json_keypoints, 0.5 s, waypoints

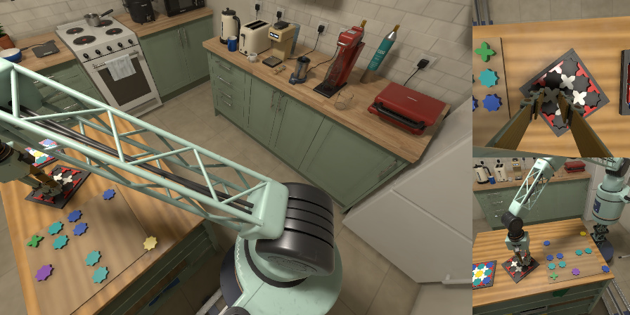R 882 510 55, 0 0 -100, 98 -19 0, 39. Base. Camera 33 160 821, 43 -40 -81, -68 -73 0
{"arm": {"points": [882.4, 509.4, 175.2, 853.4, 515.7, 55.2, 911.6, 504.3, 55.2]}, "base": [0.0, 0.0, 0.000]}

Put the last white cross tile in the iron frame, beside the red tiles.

{"arm": {"points": [882.3, 509.3, 162.2, 859.1, 514.5, 42.2, 905.8, 505.4, 42.2]}, "base": [0.0, 0.1, 0.000]}
